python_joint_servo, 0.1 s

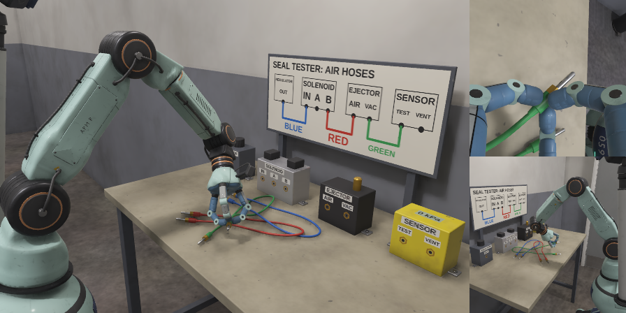R joints -1 23 107 139 -71 40, 366 -151 914, -34 -62 -71, -93 32 17, 10, tips 0 -14 133, 9 4 129, -14 8 132. Torso joints 196. Base. Camera -160 -843 1388, 59 75 -32, 79 -62 0
arm.servo_j([-0.011, 0.400, 1.860, 2.430, -1.248, 0.702])
arm.gripper.move(0.010)
arm.move_thumb(0.000, -0.014, 0.133)
arm.move_index(0.009, 0.004, 0.129)
arm.move_middle(-0.014, 0.008, 0.132)
torso.move(0.196)
base.move(0.000, 0.000, 0.000)

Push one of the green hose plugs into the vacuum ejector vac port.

arm.servo_j([-0.061, 0.376, 1.939, 2.279, -1.220, 0.773])
arm.gripper.move(0.000)
arm.move_thumb(0.000, -0.009, 0.130)
arm.move_index(0.009, 0.004, 0.130)
arm.move_middle(-0.009, 0.003, 0.128)
